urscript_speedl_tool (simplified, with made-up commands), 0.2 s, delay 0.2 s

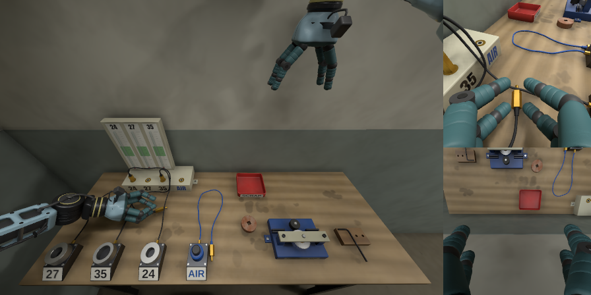R 199 122 396, 0 100 0, -100 0 -1, 112, tips 19 -66 131, 19 66 131, -19 66 131, -19 -66 131. L -263 523 272, 79 53 31, 37 0 -93, 15, tips 18 15 131, 19 -16 131, -19 -16 131, -19 15 131. Base. Camera 579, 0 66 75, 100 0 0

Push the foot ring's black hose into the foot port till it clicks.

right: speedl(in_tool([0.000, 0.000, 0.000, 0.00, 0.00, 0.00]), a=5)
right: rq_move(0)
right: set_thumb([0.000, 0.000, 0.000])
right: set_index([0.000, 0.000, 0.000])
right: set_middle([0.000, 0.000, 0.000])
right: set_ring([0.000, 0.000, 0.000])
left: speedl(in_tool([-0.042, 0.001, 0.033, 0.01, -0.04, 0.01]), a=5)
left: rq_move(221)
left: set_thumb([0.000, 0.000, 0.000])
left: set_index([0.000, 0.000, 0.000])
left: set_middle([0.000, 0.000, 0.000])
left: set_ring([0.000, 0.000, 0.000])
set_base([0.000, 0.000, 0.00])
